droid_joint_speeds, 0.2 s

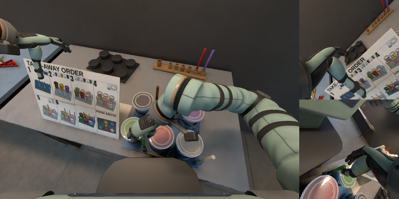R joints 59 31 -52 138 104 -95 30, 222 21 199, 0 0 -100, -26 97 0, 22, tips 13 22 105, 20 56 105, 5 56 105. L joints 63 102 -41 129 110 -74 59, 417 295 325, 0 -1 -100, -97 24 0, 81, tips 13 24 95, 18 -102 96, 3 -103 97. Torso joints 287. Base. Head 0 52. Camera 109 1 583, 55 0 -83, 0 -100 0

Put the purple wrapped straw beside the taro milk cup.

[0.04, 0.01, 0.01, 0.01, 0.03, 0.01, 0.02, 0.72, 0.000, 0.000, 0.000, 0.000, 0.000, 0.000, 0.000, 0.000, 0.000, 0.00, 0.00, 0.00, 0.00, 0.00, 0.00, 0.00, 0.00, 0.000, 0.000, 0.000, 0.000, 0.000, 0.000, 0.000, 0.000, 0.000, 0.000, 0.000, 0.000, 0.00, 0.00, 0.00]
